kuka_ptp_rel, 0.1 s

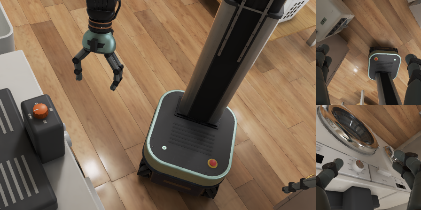R joints -29 51 111 -134 52 107, 380 -393 890, 37 13 -92, 0 99 14, 87, tips 0 -53 146, 12 51 146, -12 51 146. L joints 24 0 78 0 -102 90, 545 237 922, 0 0 -100, 0 -100 0, 126, tips 0 75 145, 12 -74 147, -12 -74 147. Torso joints 852. Camera 987 -205 1674, -60 0 -80, -25 95 18

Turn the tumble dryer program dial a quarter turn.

R: PTP_REL {A1 -0.76, A2 -2.12, A3 -1.62, A4 -0.51, A5 -5.94, A6 -1.78}
R: GRIP(84.7)
R: SET_thumb({thumb_x 0.0, thumb_y -2.1, thumb_z -1.0})
R: SET_index({index_x 0.0, index_y 3.4, index_z -0.1})
R: SET_middle({middle_x 0.0, middle_y 3.4, middle_z -0.1})
